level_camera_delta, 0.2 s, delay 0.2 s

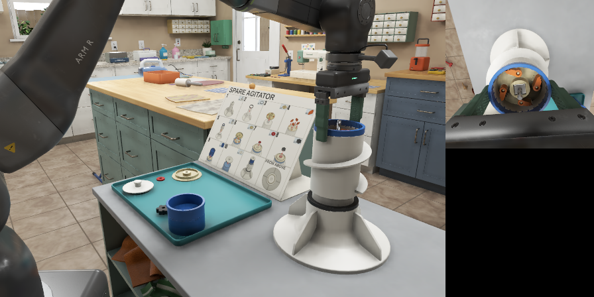R 232 186 668, 0 100 -1, -80 0 -60, 98. Base. Camera 437, -1 31 95, 100 2 0

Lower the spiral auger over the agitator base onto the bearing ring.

R500517500500500500490 B500500500
